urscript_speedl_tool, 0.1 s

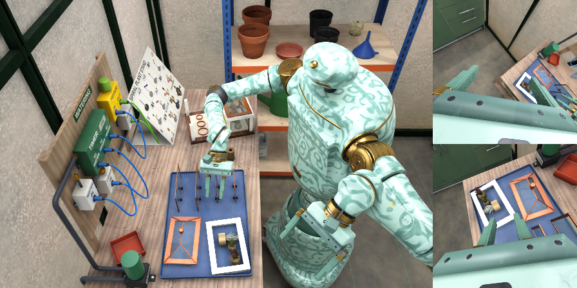R -59 1004 743, -12 75 -65, -98 1 19, 37. L 164 791 405, -56 77 -30, -58 -11 81, 110. Base. Camera 1154, -4 71 70, 100 5 0

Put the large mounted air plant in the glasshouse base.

speedl(in_tool([0.009, -0.007, 0.019, -0.09, -0.16, 0.27]), a=5) # right
rq_move(122) # right
speedl(in_tool([0.000, 0.000, 0.000, 0.00, 0.00, 0.00]), a=5) # left
rq_move(0) # left
set_base([0.000, 0.000, 0.00])
